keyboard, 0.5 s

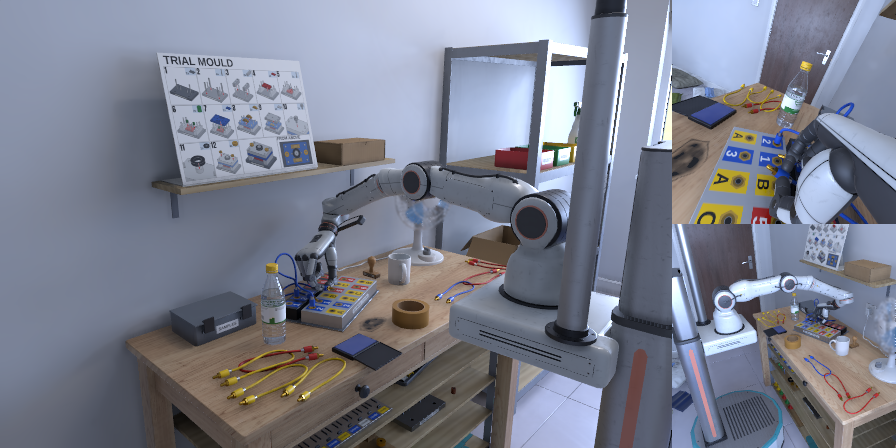R -38 585 1438, 14 94 -31, -65 -15 -75, 0, tips 25 52 154, 26 83 156, 9 64 88, -14 61 79, -31 60 72. Base. Camera 641, 0 25 97, 100 0 0

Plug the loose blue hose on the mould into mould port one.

> d36 r17 s7 i2 j2 thumb 2 16 -7 index 2 -14 -7 middle 0 0 2 little 0 -1 1
